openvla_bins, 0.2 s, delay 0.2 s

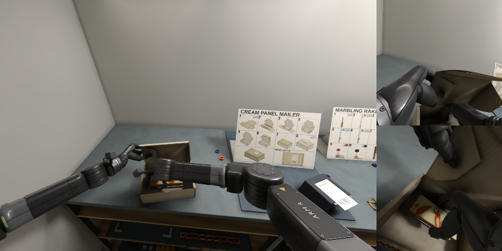R -108 253 693, 0 82 58, -12 -57 81, 61, tips 16 8 124, 24 84 125, 7 83 125, -10 41 63, -22 40 56. L -178 129 662, 83 21 52, 23 71 -66, 3, tips 15 -39 122, 24 -56 124, 6 -56 124, -10 -43 56, -22 -42 51. Base. Head 0 35. Camera 650, 0 -82 -57

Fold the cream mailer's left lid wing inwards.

130 117 114 128 128 128 161 128 128 128 128 128 128 127 129 129 128 128 128 128 128 129 128 128 128 128 128 128 0 128 129 129 127 129 128 128 128 128 128 128 128 128 128 128 128 128 128 128 128
